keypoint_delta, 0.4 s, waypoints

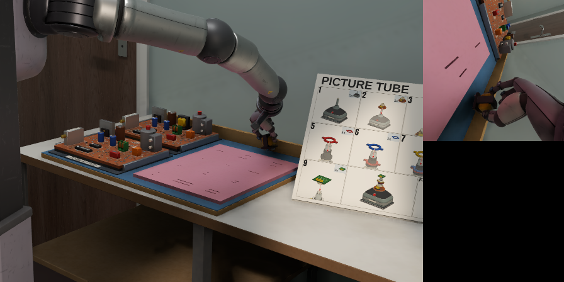R 167 491 1702, 42 86 28, -56 0 83, 11, tips 9 23 104, 22 56 105, 5 37 57, -9 34 51. Base. Camera 550, 1 28 96, 100 -3 0

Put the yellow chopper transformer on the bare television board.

R444419483467499547469499517t511524492i494476490m500500497r500501498 B500500500
